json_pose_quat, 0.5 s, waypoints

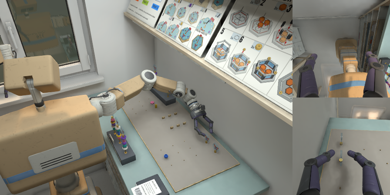R -140 -770 82, -83 2 -56, 2 100 0, 33, tips 0 -25 145, 0 24 146. L 397 98 321, 0 0 -100, 0 -100 0, 126, tips 0 75 146, 0 -74 147. Base. Camera -927 -86 1001, 77 -32 -56, -42 -91 -5
{"right": {"position": [-0.140, -0.770, 0.082], "rotation": [0.470, -0.008, -0.882, -0.005], "gripper": 0.033, "thumb": [0.000, -0.025, 0.145], "index": [0.000, 0.024, 0.146]}, "left": {"position": [0.397, 0.098, 0.321], "rotation": [0.001, -1.000, 0.000, 0.001], "gripper": 0.126, "thumb": [0.000, 0.075, 0.146], "index": [0.000, -0.074, 0.147]}, "base": [0.000, 0.000, 0.000]}

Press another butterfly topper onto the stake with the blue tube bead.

{"right": {"position": [-0.140, -0.771, 0.051], "rotation": [0.470, -0.010, -0.882, -0.006], "gripper": 0.019, "thumb": [0.000, -0.018, 0.145], "index": [0.000, 0.016, 0.146]}, "left": {"position": [0.398, 0.098, 0.320]}}
